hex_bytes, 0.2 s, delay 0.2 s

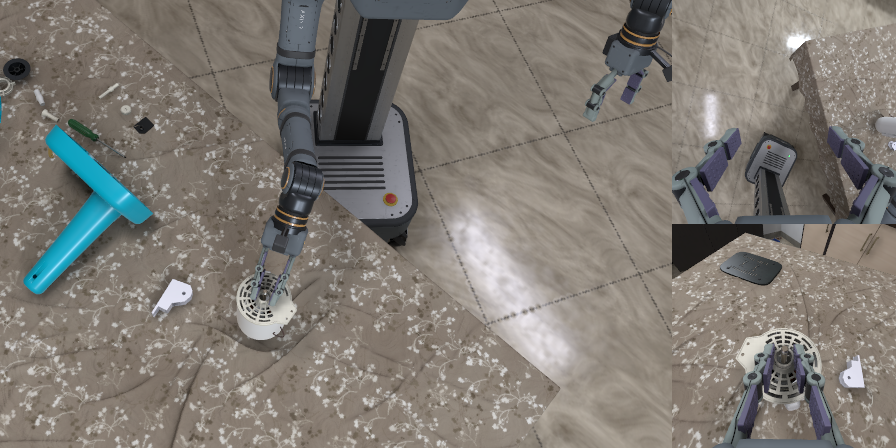R 20 1363 478, -25 64 -73, -95 -4 30, 24. L 647 1123 783, 0 92 -39, -81 -23 -53, 106. Camera 1549, 10 90 42, 99 -11 0

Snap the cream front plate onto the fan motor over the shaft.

7B67EF83F800800800FFF800800800800800800000
